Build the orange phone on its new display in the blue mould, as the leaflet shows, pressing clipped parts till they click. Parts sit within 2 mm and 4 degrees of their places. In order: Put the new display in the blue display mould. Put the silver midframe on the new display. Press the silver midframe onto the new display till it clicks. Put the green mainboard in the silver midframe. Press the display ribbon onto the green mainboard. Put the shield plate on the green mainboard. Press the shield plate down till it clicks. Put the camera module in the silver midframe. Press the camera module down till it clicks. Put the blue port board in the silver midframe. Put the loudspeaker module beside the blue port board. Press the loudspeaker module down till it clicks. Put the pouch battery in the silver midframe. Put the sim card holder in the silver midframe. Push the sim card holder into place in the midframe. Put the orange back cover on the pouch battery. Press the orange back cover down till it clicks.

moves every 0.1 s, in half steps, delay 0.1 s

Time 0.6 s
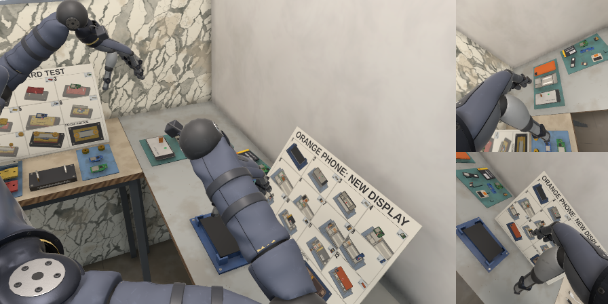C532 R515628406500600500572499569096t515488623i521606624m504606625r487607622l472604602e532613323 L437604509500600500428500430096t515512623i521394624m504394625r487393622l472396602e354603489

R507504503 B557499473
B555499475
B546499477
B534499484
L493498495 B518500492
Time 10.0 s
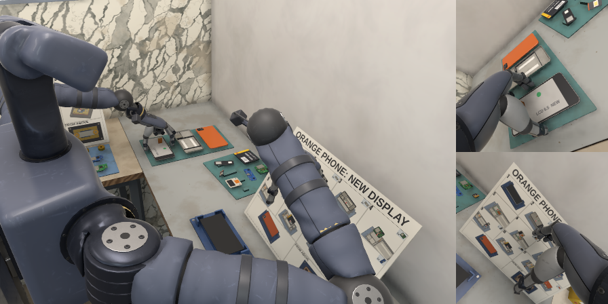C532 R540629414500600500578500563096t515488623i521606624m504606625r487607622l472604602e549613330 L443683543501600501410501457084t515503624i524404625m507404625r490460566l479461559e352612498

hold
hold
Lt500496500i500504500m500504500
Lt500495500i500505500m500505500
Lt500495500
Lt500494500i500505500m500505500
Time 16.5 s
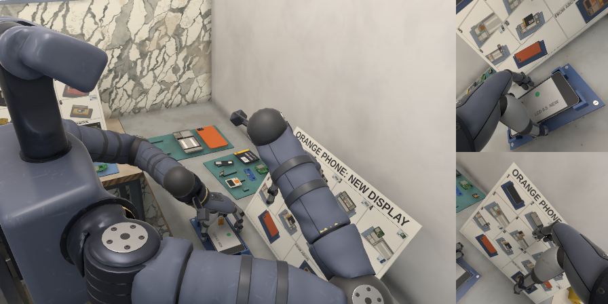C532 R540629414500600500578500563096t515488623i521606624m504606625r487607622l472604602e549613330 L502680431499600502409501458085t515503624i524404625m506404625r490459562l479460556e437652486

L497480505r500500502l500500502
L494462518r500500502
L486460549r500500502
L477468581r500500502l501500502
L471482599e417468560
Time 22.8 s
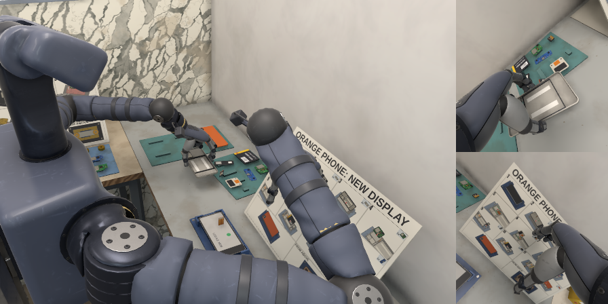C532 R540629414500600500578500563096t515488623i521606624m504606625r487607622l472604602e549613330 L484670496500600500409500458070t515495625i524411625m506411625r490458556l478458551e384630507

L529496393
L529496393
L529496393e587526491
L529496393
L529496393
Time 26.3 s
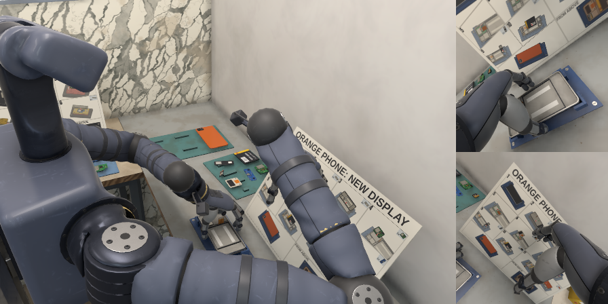C532 R540629414500600500578500563096t515488623i521606624m504606625r487607622l472604602e549613330 L502678431499600498409499458081t515501624i524405625m506405625r490458557l478459552e437650487

L500490500502500499500l500501503
L500484500
L498482501503500500500r500500502l500500502
L498488501r500500502
hold
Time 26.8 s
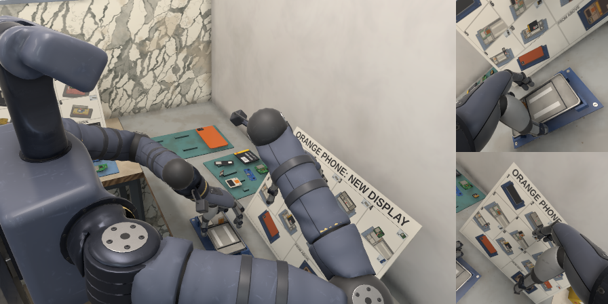C532 R540629414500600500578500563096t515488623i521606624m504606625r487607622l472604602e549613330 L502675431500600500409500458082t515502624i524405625m506405625r490460565l478460557e438649487

Ll501500502
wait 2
Lt500492500i500508500m500509500l500501501
Lt500488500i500512500m500513500
Lm500511500
Lt500495500i500502500m500502500
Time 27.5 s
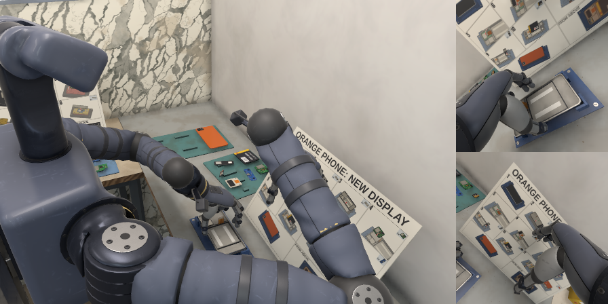C532 R540629414500600500578500563096t515488623i521606624m504606625r487607622l472604602e549613330 L502675431500600500409500458064t515493625i524414625m506415625r490460566l479461560e438649487

Lt501482499i499508500m500508499r500499498l501499498
Lt500497500i500502500m500502500r500499500l501500500
Lt501486498i499510499m500509499r500500498l500500498
Lt500507500i500497500m500497501r500500501l500500501
Li500497500
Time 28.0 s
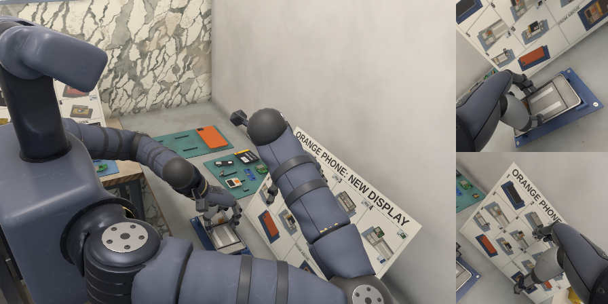C532 R540629414500600500578500563096t515488623i521606624m504606625r487607622l472604602e549613330 L502675431500600500409500458043t516480624i523423625m506422624r490460565l479461559e438649487

Lt499509501
hold
hold
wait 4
L500502500
hold
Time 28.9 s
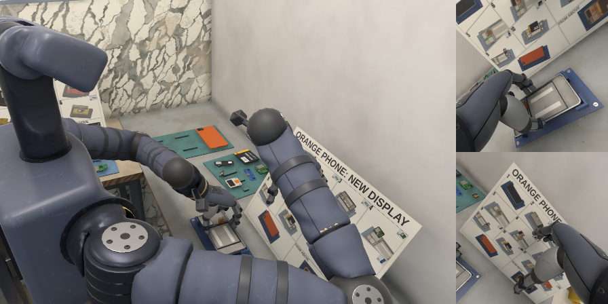C532 R540629414500600500578500563096t515488623i521606624m504606625r487607622l472604602e549613330 L502675431500600500409500458056t515489625i524418625m506418625r490459566l479461560e438649487

hold
hold
L499504498
L499508498
L500512500
L498514501
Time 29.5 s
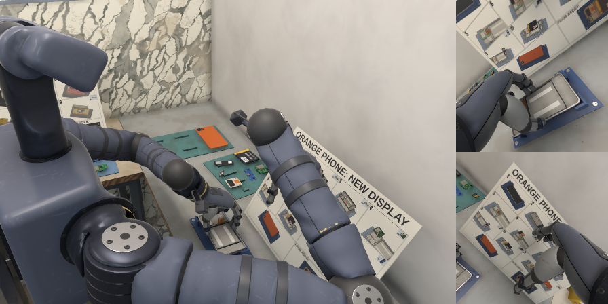C532 R540628414500600500578500563096t515488623i521606624m504606625r487607622l472604602e549613330 L502676431500600500409500458056t515489625i524418625m506419625r490459566l479461560e438649487

L498518501500500500500
L498522501
L498524501
Lm500498501
Lt501500500
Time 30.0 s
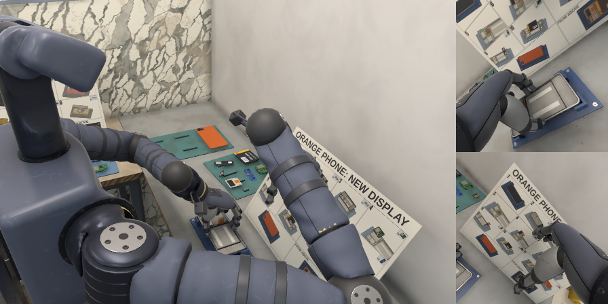C532 R539628413500600500578500563096t515488623i521606624m504606625r487607622l472604602e549613330 L502677431501600500409501458056t514489624i523418625m506419625r490459566l479461560e437650487

L498522501
Li501500500
L498516501
L498506501m500497501e500496503
L498494501e504490505
L498482501t501500500
L500478500
L500486500m500501500
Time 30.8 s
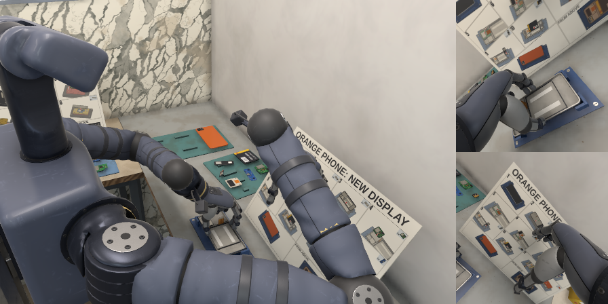C532 R540629414500600500578500563096t515488623i521606624m504606625r487607622l472604602e549613330 L502674431500600500409500458057t515489624i524417625m506416626r490459566l479461560e439648487

Li499500500
Lt499500500
hold
Lt500501500i500499500m500502499
Lt500506501i498493501m499512496
Lt500514501i495485501m499530480
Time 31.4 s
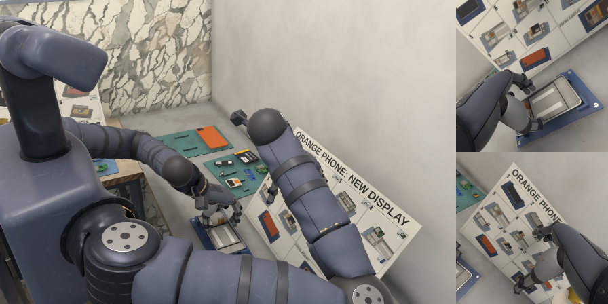C532 R540628414500600500578500563096t515488623i521606624m504606625r487607622l472604602e549613330 L502673431500600500409500458057t515489624i523417625m506418625r490459566l479461560e439648487

Lt500520499i494481499m500535462
Lt500518498i494485497m501526458
Lm501511472
hold
Lm500501494
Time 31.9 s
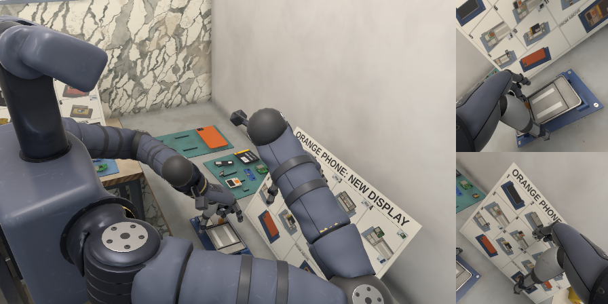C532 R540628414500600500578500563096t515488623i521606624m504606625r487607622l472604602e549613330 L502673431500600500409500458071t515512623i516395624m506456579r490459566l479461560e439648487

hold
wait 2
Lm500500499
hold
hold
L497488518t500495501i499512502
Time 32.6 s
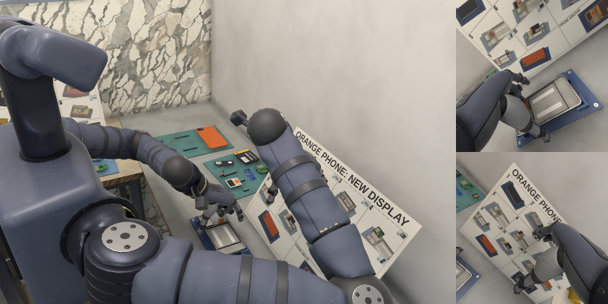C532 R540629414500600500578500563096t515488623i521606624m504606625r487607622l472604602e549613330 L502673431500600500409500458072t515512623i516395623m506457574r490459566l479461560e439648487

L497478542499500498500t500488501i499519496
L494484573496498498500t500488501i500518494
L494498597t500488499i500514485
L500506611496498498500t500489494i501510487
L511508611495496497500t500487486i500504493e422478541
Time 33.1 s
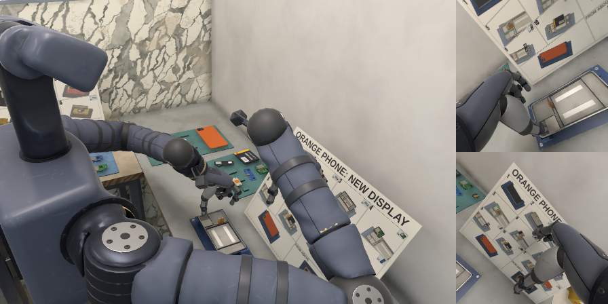C532 R540628414500600500578500563096t515488623i521606624m504606625r487607622l472604602e549613330 L501671451501600498410500457042t515496623i515420611m506457574r490459566l479461560e423644498

L526508607495496497500t501489484i501503496e443480528
L540506602496496498500t501492489i500499499e466482519
L552508598497496497500t499496502i501507497m500500499r500500499l500500499e488486510
L560508594497496497500t499502502i500501500m500499500r500501500l500501500e504488505
L561510593496496498500t500497497i501503499
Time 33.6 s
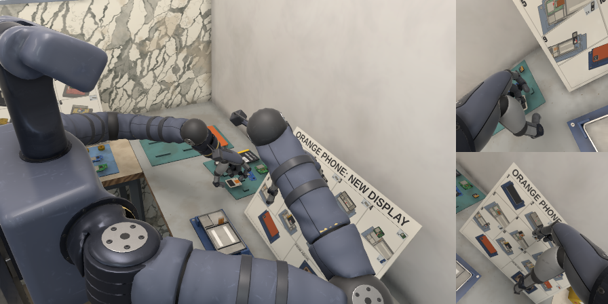C532 R540629414500600500578500563096t515488623i521606624m504606625r487607622l472604602e549613330 L512673478503600493411499454028t515484612i516426607m506457574r490460565l479461559e416639503

L563508591496498495500t501488493i501507498m500500498r500500498l500500498
L564508590496498495500t500500499i500499500m500501500r500499500l501500500
L564510590497496497500t500502499i499497501m500500501r500500501
L564512587497496497500l500500501
L560520583496496495500
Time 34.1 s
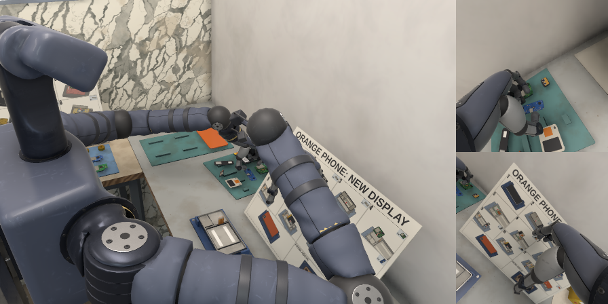C532 R540629414500600500578500563096t515488623i521606624m504606625r487607622l472604602e549613330 L529676503505599489413499451027t516482607i516424608m506456574r490460566l479461559e425637500

L544530560
L526536536500498497500
L512524514
L503510503
hold
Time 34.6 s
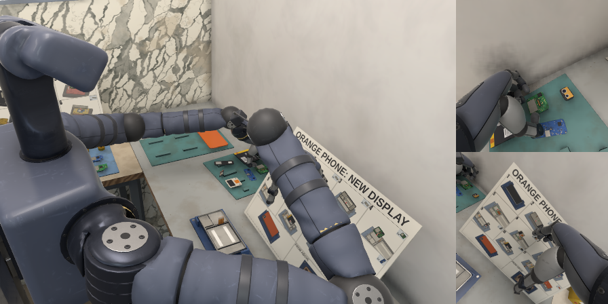C532 R540629414500600500578500563096t515488623i521606624m504606625r487607622l472604602e549613330 L536682512507599488413500450028t516483607i516424608m506456575r490460566l478461559e431638497

hold
hold
hold
L502510499e503498500
L500520497e502502499
L500520497
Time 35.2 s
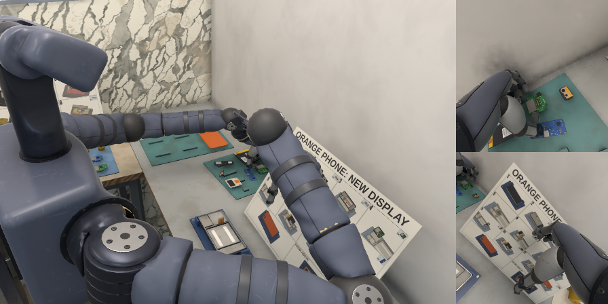C532 R540628414500600500578500563096t515488623i521606624m504606625r487607622l472604602e549613330 L536684512507599488413500450028t516483607i516424608m506456575r490460566l478461559e431638497

L500516500
L500508500
hold
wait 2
Lt501495500i501505500
hold
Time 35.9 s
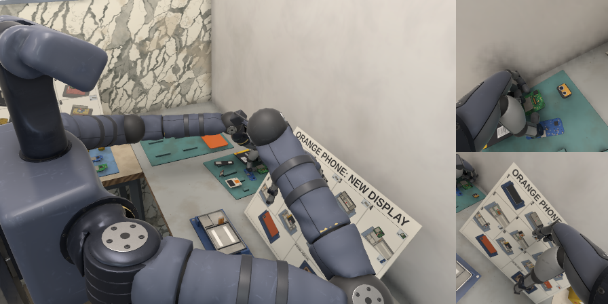C532 R540629414500600500578500563096t515488623i521606624m504606625r487607622l472604602e549613330 L536686512507599488413500450028t516483607i516424608m506456575r490460566l478461559e431639497

Li501505500
Lt500498500i500503500
Lt500501499i500502499m500500499r500500499
Lm500500498r500499498l501500499
Lm500500497l501499498
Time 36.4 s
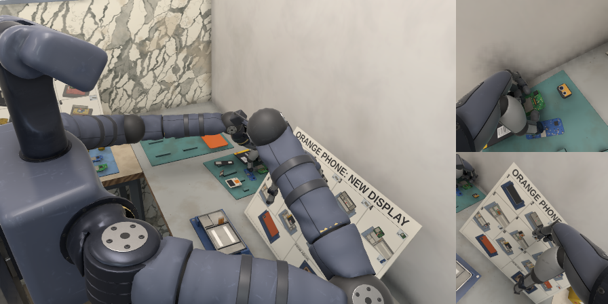C532 R540629414500600500578500563096t515488623i521606624m504606625r487607622l472604602e549613330 L536686512507599488413500450023t517480607i517428608m506456574r490460566l478461559e431639497

L500496500t500498500i500502500r500499498
L500488500m500500498r500500498
L500480500l500500499
L494470490
L484460472
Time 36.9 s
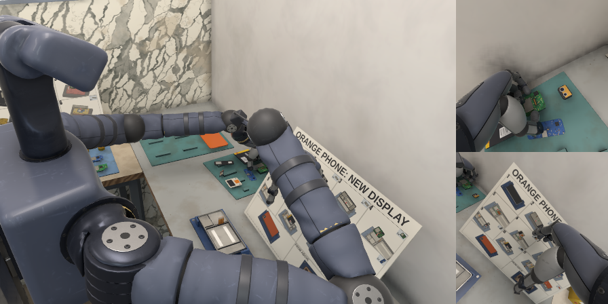C532 R540629414500600500578500563096t515488623i521606624m504606625r487607622l472604602e549613330 L536683512507599488413500450023t517480607i517428608m506456571r490459563l479460557e431638498

L471460448500502500500
L457472426498504501500
L448486412498504501500e456508514
L448496405498504501500e461510510
L448500405498504501500e467514505
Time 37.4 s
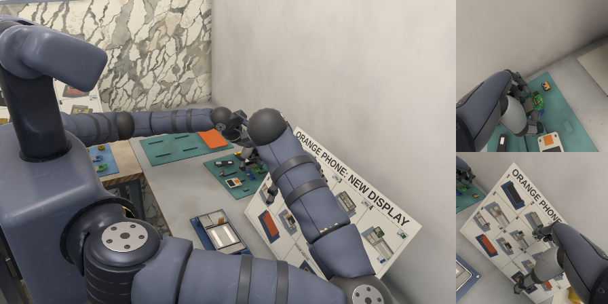C532 R540629414500600500578500563096t515488623i521606624m504606625r487607622l472604602e549613330 L526676494507599488412501452023t517480607i517428608m506456571r490460563l479460557e421639501

L448500405498504501500e473514502
L448502405498504501500
L448502405498504501500
L448502405498504501500
L448502405498504501500
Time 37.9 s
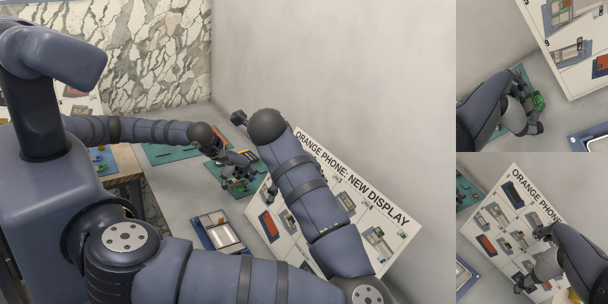C532 R540629414500600500578500563096t515488623i521606624m504606625r487607622l472604602e549613330 L512676469507599488411501455023t517480607i517428608m506456571r490460563l479460557e416644501

L449502407500504500500
L451506413500504500500e508518488
L462512428498504501500
L477518454
L489516478
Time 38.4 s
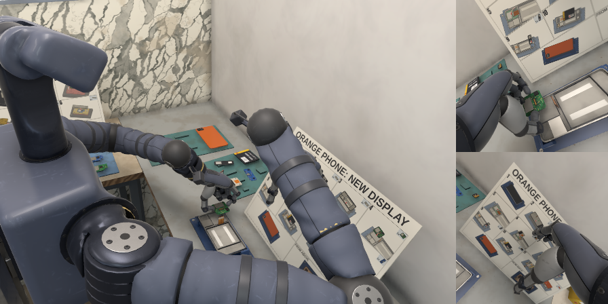C532 R540629414500600500578500563096t515488623i521606624m504606625r487607622l472604602e549613330 L500678447507599487409500458023t517480607i517428608m506456571r490460563l479460557e417649497

L495510494
hold
L500500500
hold
L500500500500502500500
L500504500499504498500
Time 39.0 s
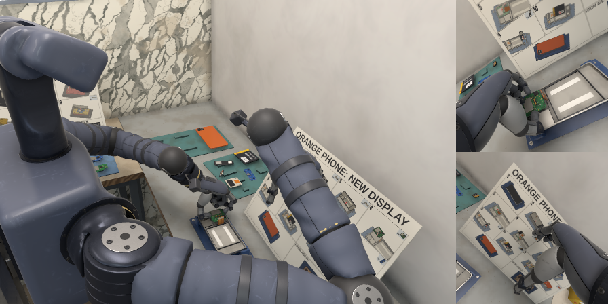C532 R540629414500600500578500563096t515488623i521606624m504606625r487607622l472604602e549613330 L499680446506599487409500458023t517480607i517428608m506456571r490460563l479460557e416650497

L500506500497504497500
hold
L500500500
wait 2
Lt499500500i500501500
Lt499500500i500501500
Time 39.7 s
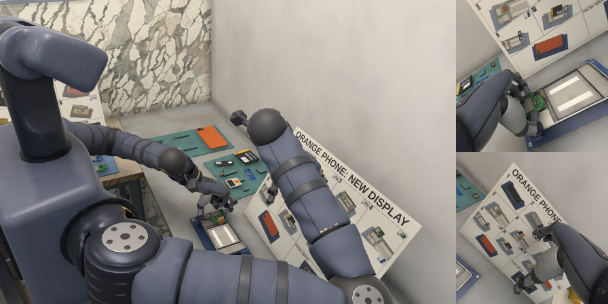C532 R540629414500600500578500563096t515488623i521606624m504606625r487607622l472604602e549613330 L499680446507599486408501460023t517480607i517428608m506456571r490460563l479460557e415650497

Lt500502500i500498500
Lt499503500i500497500
Lt499505500i499494499
Lt500503500m500500502r500500502l500500501
Ll500500502
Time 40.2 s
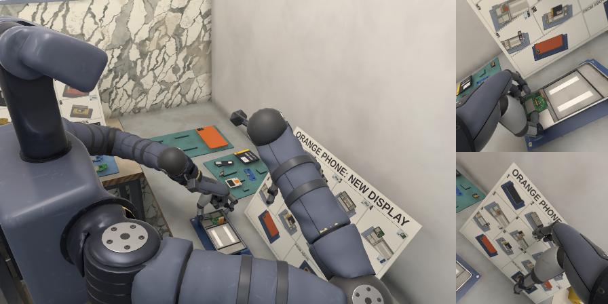C532 R540629414500600500578500563096t515488623i521606624m504606625r487607622l472604602e549613330 L499680446507599486408501460028t515483607i516424608m506456571r490460563l479460557e415650497

Li500499500m500500503r500500502
L500494500r500500502
L500486500l500501501
L495476494
L483466483501498502500
